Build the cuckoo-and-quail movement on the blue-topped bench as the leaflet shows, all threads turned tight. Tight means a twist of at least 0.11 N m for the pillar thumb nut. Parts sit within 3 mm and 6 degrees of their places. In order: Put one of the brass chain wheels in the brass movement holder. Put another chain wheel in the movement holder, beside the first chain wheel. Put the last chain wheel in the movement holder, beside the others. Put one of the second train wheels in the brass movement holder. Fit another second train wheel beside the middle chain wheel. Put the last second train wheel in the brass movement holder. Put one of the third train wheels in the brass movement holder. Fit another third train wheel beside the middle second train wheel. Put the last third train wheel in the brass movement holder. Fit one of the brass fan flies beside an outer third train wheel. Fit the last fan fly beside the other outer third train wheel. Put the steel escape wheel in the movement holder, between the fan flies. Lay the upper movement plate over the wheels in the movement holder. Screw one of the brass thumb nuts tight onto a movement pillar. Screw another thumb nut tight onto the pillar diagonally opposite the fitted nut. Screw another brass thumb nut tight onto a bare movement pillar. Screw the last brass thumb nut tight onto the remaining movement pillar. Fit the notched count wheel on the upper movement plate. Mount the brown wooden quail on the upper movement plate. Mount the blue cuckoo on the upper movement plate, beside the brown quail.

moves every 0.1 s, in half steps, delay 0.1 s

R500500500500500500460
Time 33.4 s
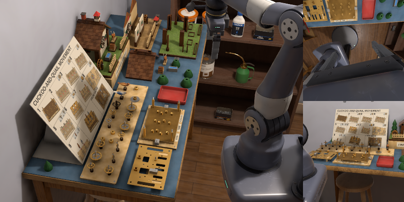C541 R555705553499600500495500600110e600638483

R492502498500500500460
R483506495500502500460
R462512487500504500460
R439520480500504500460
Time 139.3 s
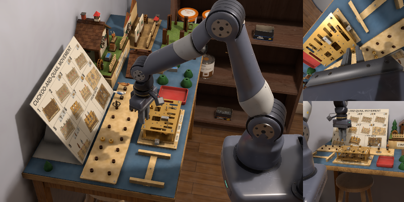C541 R497765524500600500448500415016e555649504

R502526499
R502522501
R502516501
hold
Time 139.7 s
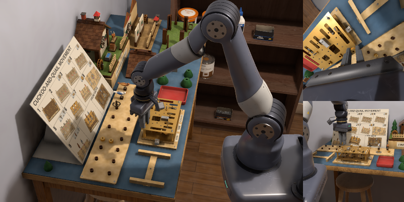C541 R497770524500600500448500415016e552650506

hold
R500500500
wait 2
R502504501
R502508501500508500500
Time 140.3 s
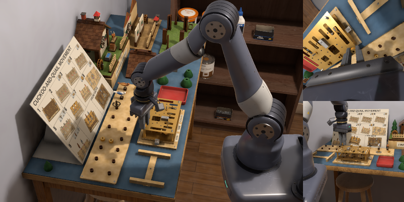C541 R497771524500600500448500415016e551651506

R502508501500548500500
R502502501500594500500
R501502502500616500500
R501502502502618501500
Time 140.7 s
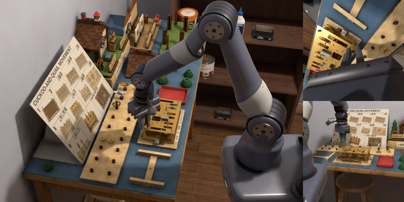C541 R497772524500600500421500439016e550651506

R501502502502624501500
R503502503502622501500
R504502501502622501500
R504502501502622501500
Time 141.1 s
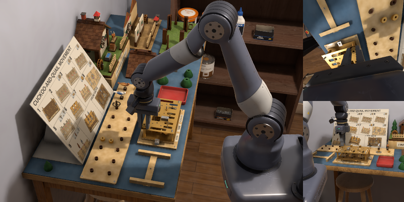C541 R497772524500600500406500533016e550651506

R504502501500622500500
R506502502500622500500
R506502502500624500500
R506502500501622498500
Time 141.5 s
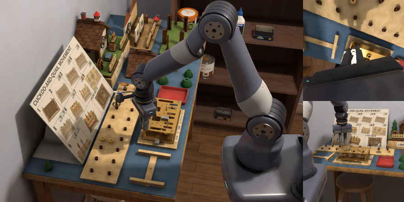C541 R497772524499600500468500595016e550651506

R506502500501620498500
R506502500500622500500
R504502499500622500500
R505502497501624498500
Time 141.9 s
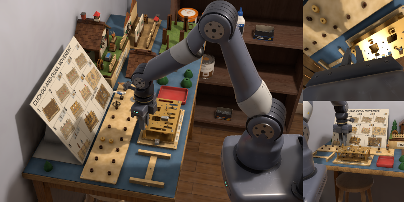C541 R497772524499600500554500584016e550651506

R505502497501620498500
R505502497500620500500
R505502497500622500500
R503502497500622500500
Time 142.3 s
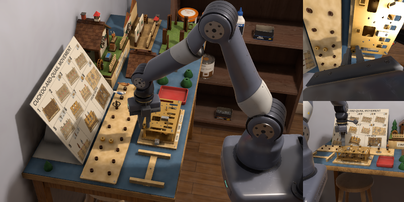C541 R497772524500600500599500510016e550651506

R503502497500620500500
R502502499500620500500
R502502499500622500500
R501502498500622500500
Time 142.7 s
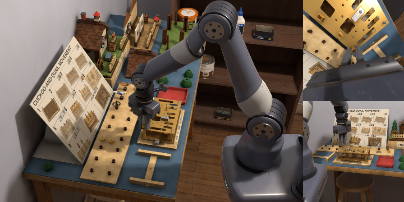C541 R497772524500600500571500429016e550651506

R501502498502624501500
R501502498502614501500
R500502500500572500500
hold
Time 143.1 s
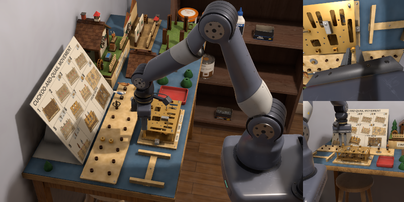C541 R497772524500600500495500400016e550651506

hold
hold
R500502500500452500510
R500500500500402500505
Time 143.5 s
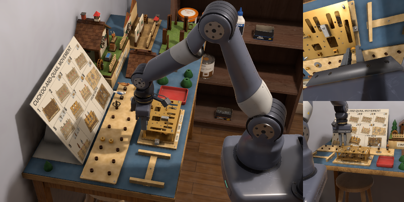C541 R497772524500600500494500400016e550651506

R500500500500380500500
R502500501498378499500
R502500501498378499500
R502498501498378499500
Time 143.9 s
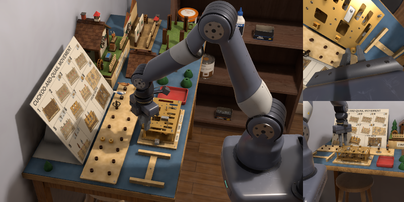C541 R497773524500600500573500431021e550651506

R501498498500378500500
R500498500500382500500
R502500501498382499500
R502500501498380499500
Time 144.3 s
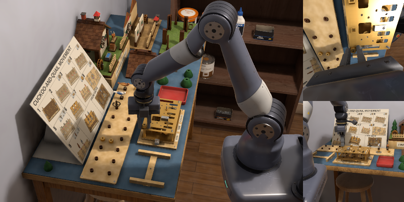C541 R497772524500600500599500514021e550651506

R502500501498378499500
R500498500500378500500
R500498500500380500500
R502498499498382499500
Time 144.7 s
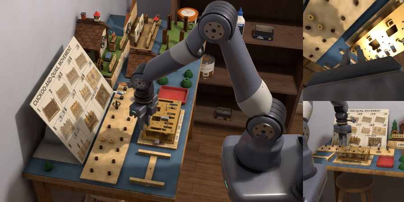C541 R497772524500600500559500581021e550651506

R502500501498382499500
R502500501500382500500
R502500501500378500500
R500498500500378500500
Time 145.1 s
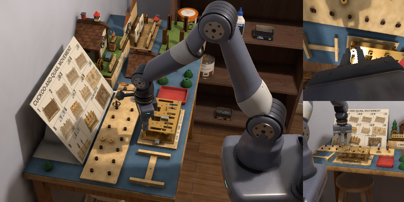C541 R497772524500600500464500593021e550651506

R500498500498380499500
R502498501498378499500
R502500501500382500500
R502500501500380500500
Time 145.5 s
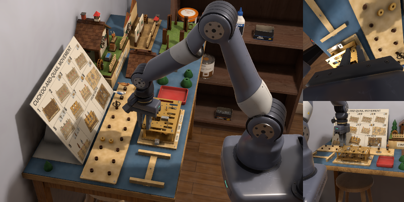C541 R497772524500600500405500530021e550651506

R500500500500378500500
R500498500498380499500
R502498501498382499500
R502498501500388500500
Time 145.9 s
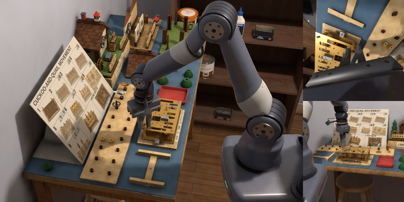C541 R497772524500600500411500454021e550651506

R502500501500432500500
R501500498500474500500
hold
R502498501
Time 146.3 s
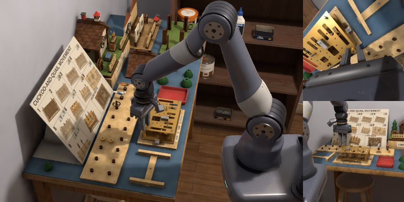C541 R497772524500600500448500414021e550651506

R502498501499510502490
R502500501499550502500
R502500501500594500500
R502500501500616500500
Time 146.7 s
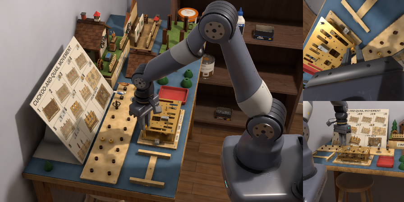C541 R497772524500600500436500423016e550651506

R502500501500622500493
R502500501500622500500
R504500501500618500500
R504500501501620498500
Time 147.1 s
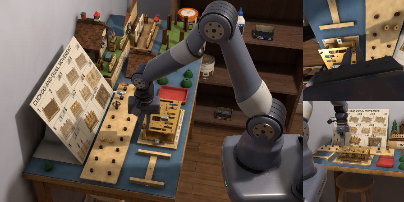C541 R497772524500600500401500512016e550651506

R504500501501620498500
R504500501502620499500
R504500501502620501500
R506500502500618500500
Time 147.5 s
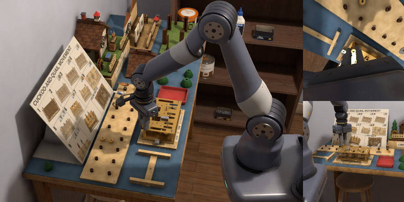C541 R497772524500600500439500579016e550651506

R506500502500620500500
R506500500501622498500
R506500500501620498500
R504500499500622500500
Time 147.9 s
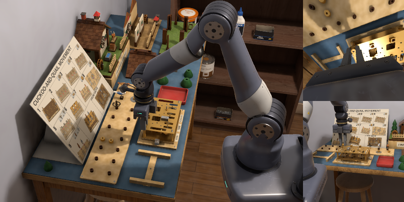C541 R497772524499600500523500597016e550651506

R504500499500622500500
R504500499500618500500
R505500497500618500500
R505500497500622500500
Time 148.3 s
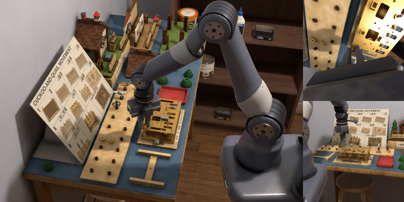C541 R497772524499600500590500543016e550651506

R505500497500620500500
R503500497500618500500
R502500499500620500500
R502500499500622500500
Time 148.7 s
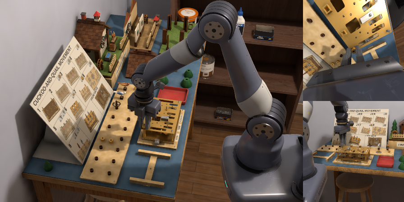C541 R497772524500600500584500446016e550651506

R502500499500620500500
R502500499500620500500
R502500499502614501500
R501500498502570501500
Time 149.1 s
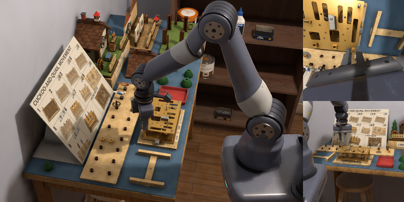C541 R497772524500600500511500401016e550651506

R500500500500526500500
hold
hold
R502500501500450500510
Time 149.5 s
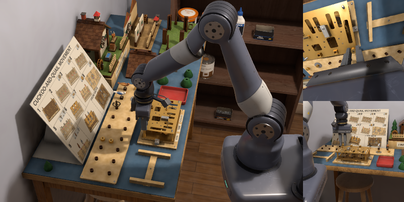C541 R497772524500600500490500401016e550651506

R502500501500400500505
R500498500498380499500
R500498500498380499500
R502500501500382500500
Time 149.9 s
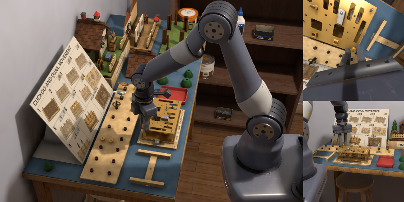C541 R497772524500600500556500417021e550651506

R502500501500380500500
R500498500498378499500
R500498500498380499500
R502500501500380500500
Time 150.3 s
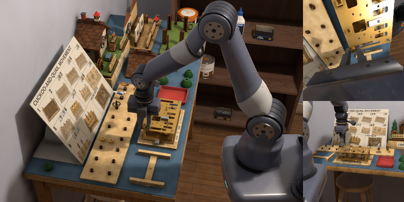C541 R497772524500600500600500493021e550651506

R502500499500382500500
R502498499498380499500
R502498501498380499500
R499500502500380500500
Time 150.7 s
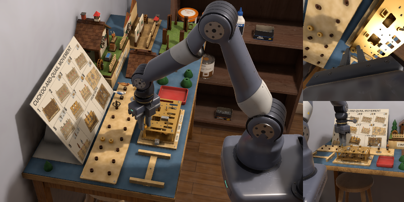C541 R497772524500600500568500573021e550651506

R500500500500380500500
R502500499498380499500
R502498501498382499500
R502498501500380500500
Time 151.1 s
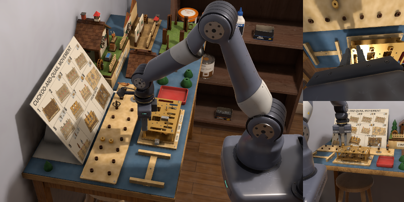C541 R497772524500600500485500599021e550651506

R500500500500380500500
R500500500500380500500
R500500500500382500500
R502498501500382500500
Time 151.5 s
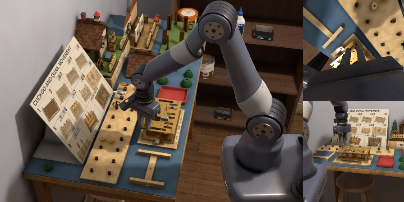C541 R497773524500600500419500559021e550651506

R502498501498378499500
R502498501498380499500
R502500501500380500500
R500500500500382500500
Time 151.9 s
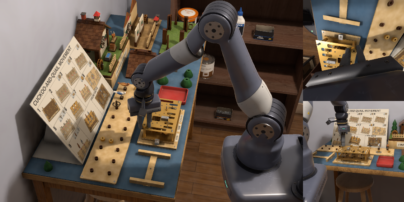C541 R497772524500600500407500463021e550651506

R500500500500388500500
R502500501500430500500
R502498501500474500500
hold
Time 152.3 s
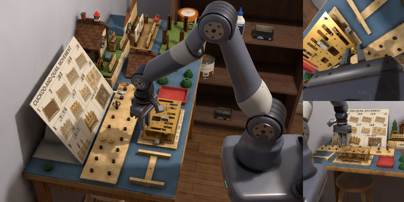C541 R497773524500600500446500416021e550651506

hold
R502500501500550500490
R502500501500600500500
R500500500500620500500
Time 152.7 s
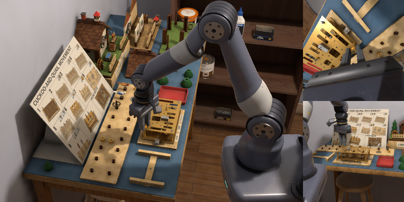C541 R497772524500600500429500430017e550651506

R502500501502622501500
R502500501502618501500
R502500501502620501493
R504500501500620500500
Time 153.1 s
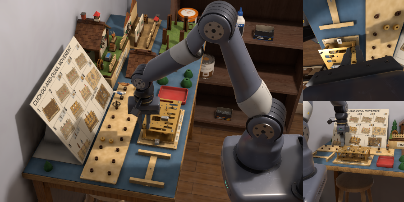C541 R497772524500600500401500512016e550651506

R504500501500620500500
R504500501500618500500
R504500501502622501500
R504500501502620501500
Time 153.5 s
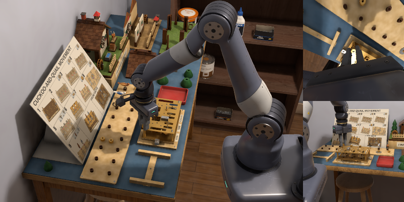C541 R497772524500600500439500579016e550651506

R504500499500620500500
R504500499500618500500
R504500499500618500500
R504500499500620500500
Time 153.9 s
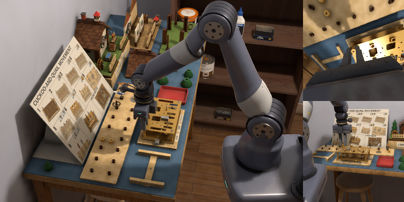C541 R497773524499600500533500594016e550651506

R504500499500622500500
R504500499500618500500
R504500499500620500500
R504500499500622500500
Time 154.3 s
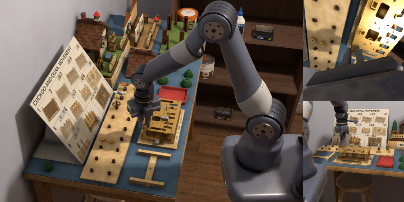C541 R497773524500600500590500543016e550651506

R504500499500620500500
R502500499500618500500
R502500499500620500500
R502500499500620500500
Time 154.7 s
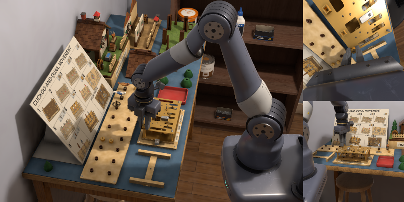C541 R497773524500600500584500445016e550651506

R502500499502618501500
R502500499502620501500
R502500499500610500500
R502498499500572500500
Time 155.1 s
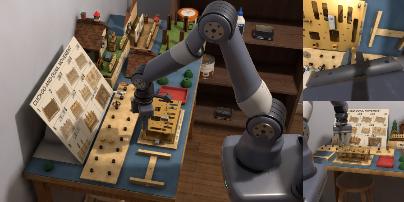C541 R497773524500600500511500401016e550651506

R502498501500524500500
hold
hold
R502498501500450500510
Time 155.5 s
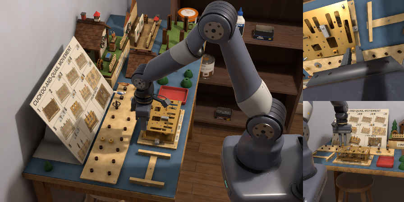C541 R497773524500600500490500401016e550651506

R502498501500400500505
R500498500500382500500
R500500500500382500500
R502500501498378499500
